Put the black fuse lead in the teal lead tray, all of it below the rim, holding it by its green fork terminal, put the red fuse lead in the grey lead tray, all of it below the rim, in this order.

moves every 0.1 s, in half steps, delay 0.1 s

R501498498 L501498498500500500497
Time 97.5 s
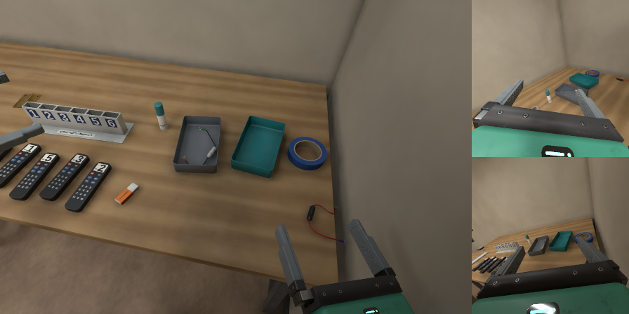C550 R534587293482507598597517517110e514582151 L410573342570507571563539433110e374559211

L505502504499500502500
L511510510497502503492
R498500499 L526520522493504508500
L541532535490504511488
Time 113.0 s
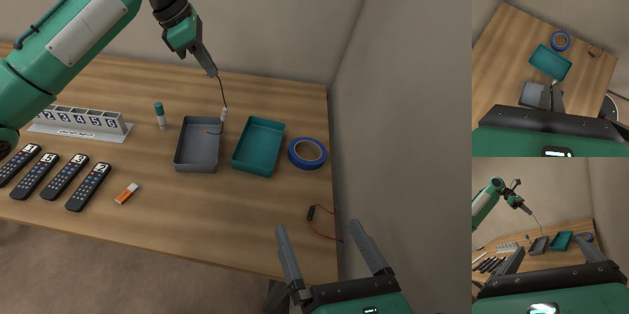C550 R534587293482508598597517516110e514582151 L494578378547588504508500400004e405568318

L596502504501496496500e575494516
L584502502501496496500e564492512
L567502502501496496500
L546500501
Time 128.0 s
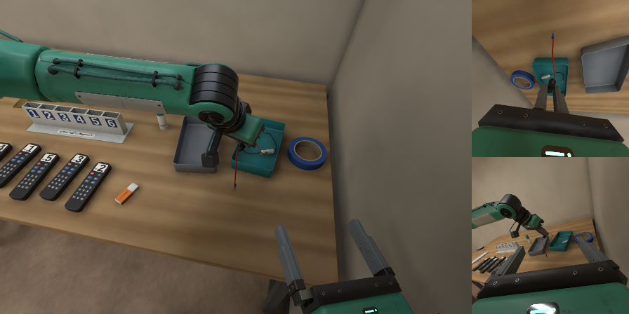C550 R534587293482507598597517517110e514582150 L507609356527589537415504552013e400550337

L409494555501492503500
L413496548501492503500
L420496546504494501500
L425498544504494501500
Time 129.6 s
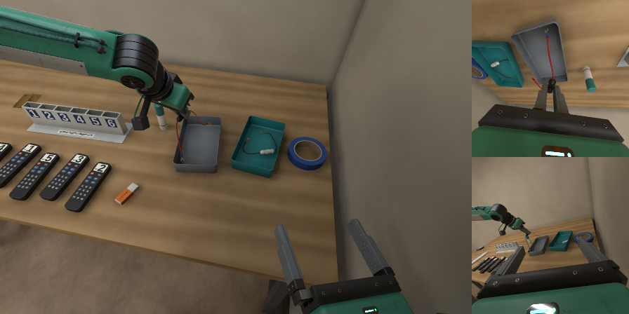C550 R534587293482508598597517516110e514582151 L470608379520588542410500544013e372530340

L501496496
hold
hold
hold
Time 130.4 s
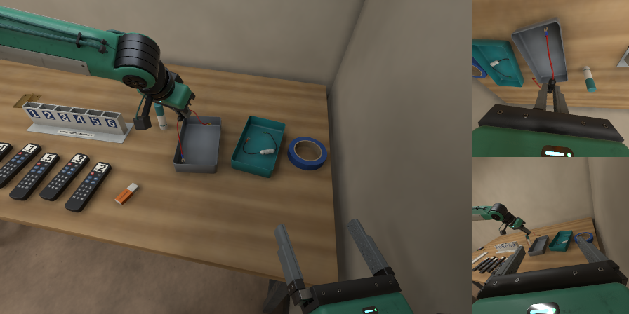C550 R534587293482508598597517516110e514582150 L471608379520588542409500542013e373531340

L501512509500488500500
L502522507500486500500
L504532508500486500500
L503540510502486501500
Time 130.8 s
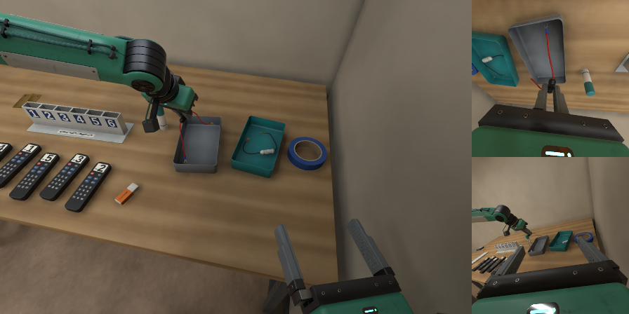C550 R534587293482508598597517516110e514582151 L471612382516589544406500534013e375534339

L504544512500488500500
L505542517500492500500
L507540524
L507542522
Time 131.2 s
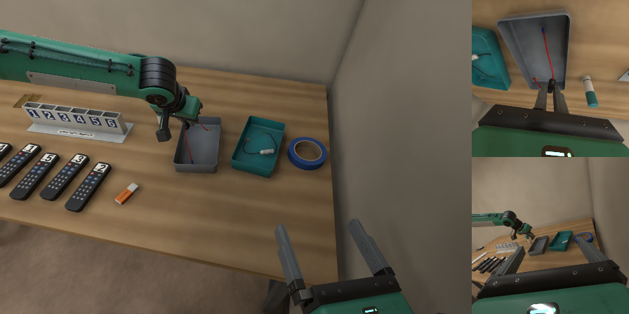C550 R534587293482508598597517516110e514582151 L472622385512589545404500527013e380541337

L506542519
L505544517
L502544511
L502540505
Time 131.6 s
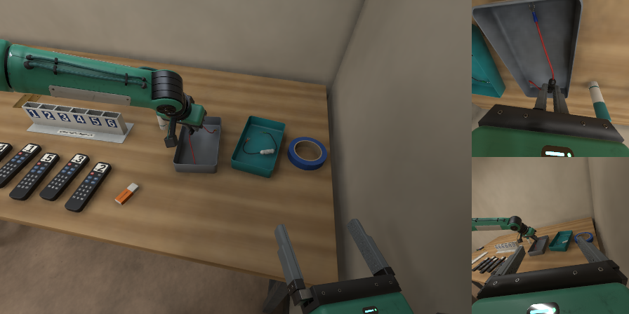C550 R534587293482508598597517516110e514582150 L473632390512589545404500527013e385546336

L502534501e517514495
L499526497e513510498
L499516497e509506499
L499508497
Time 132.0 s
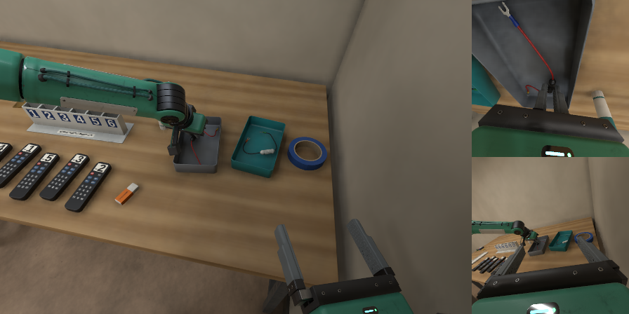C550 R534587293482508598597517516110e514582150 L473639391512589545404500527013e389549335

L501502498
hold
hold
hold
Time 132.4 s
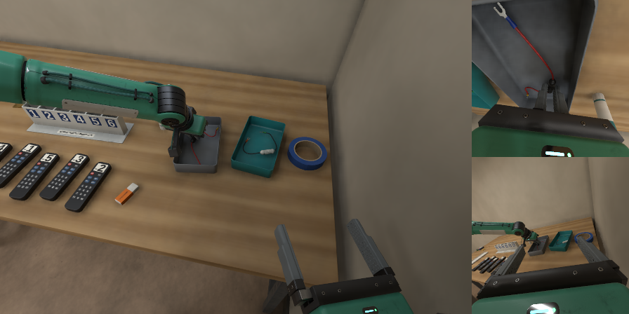C550 R534587293482508598597517516110e514582150 L473640391512589545404500527013e389550334

L501496498500500500511
hold
hold
hold
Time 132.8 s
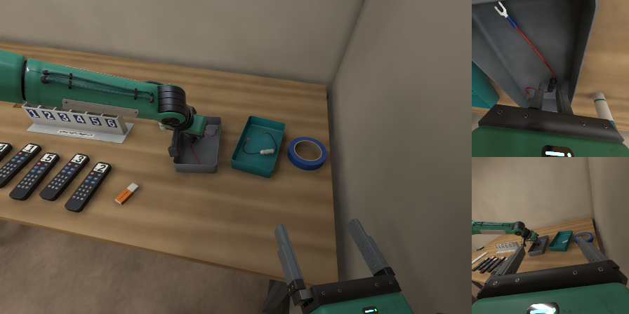C550 R534587293482508598597517516110e514582150 L473640391512589545404500527024e389549334

L499494496
L498486493
L497472490
L495460485
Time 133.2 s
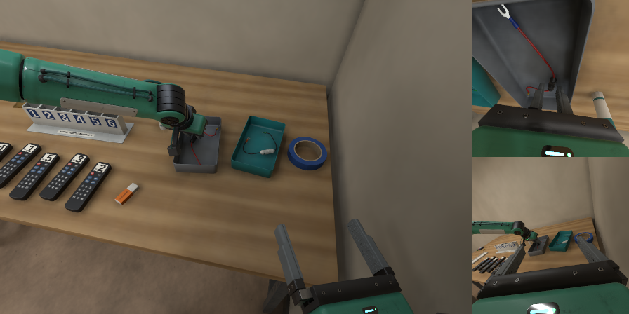C550 R534587293482508598597517516110e514582150 L473638390512589545404500527024e389549334

L492446476
L489432466
L482424454500500500508
L476420441
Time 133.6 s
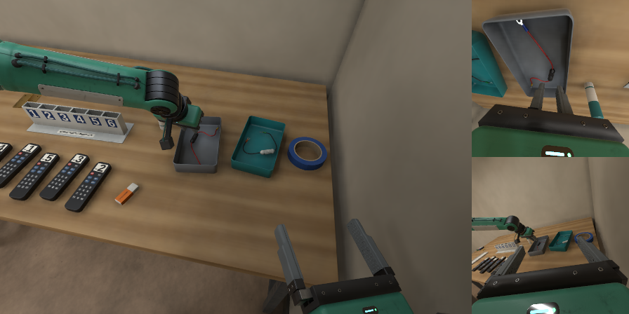C550 R534587293482507598597517517110e514582150 L471626385513589545404500527024e382544336

L471422431500500500518e449450507
L467424425
L467432425500500500515
L470440430
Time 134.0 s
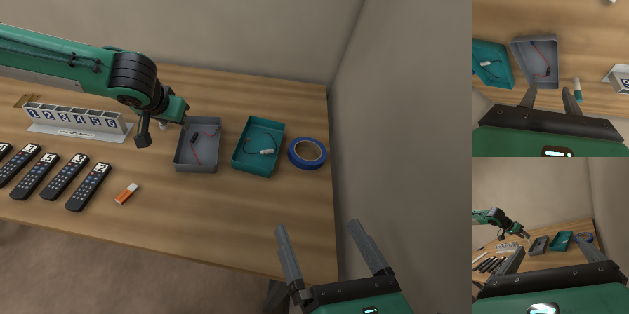C550 R534587293482507598597517517110e514582150 L465610371513588545404500527059e371534337

L478452443500500500505
L484466461
L491482478
L495492490
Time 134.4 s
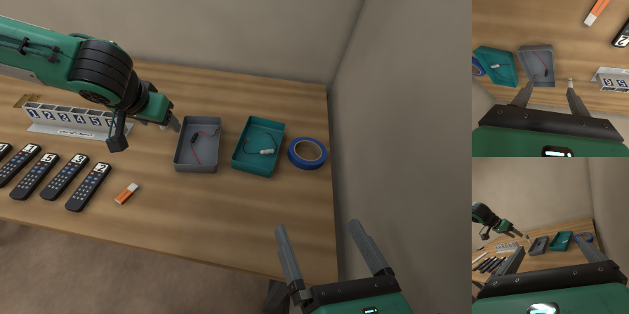C550 R534587293482507598597517516110e514582151 L461601360513588545404500527070e365527337

hold
hold
hold
hold
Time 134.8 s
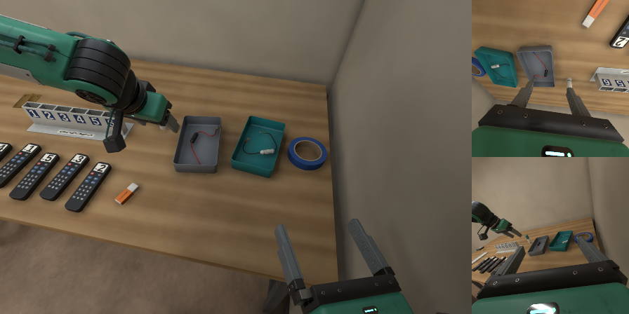C550 R534587293482507598597517516110e514582151 L460601360513588545404500527070e364526337

hold
hold
hold
hold
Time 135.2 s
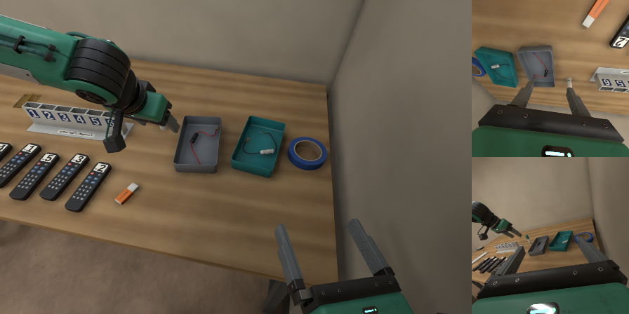C550 R534587293482507598597517516110e514582151 L460601360513588545404500527070e364526337

done
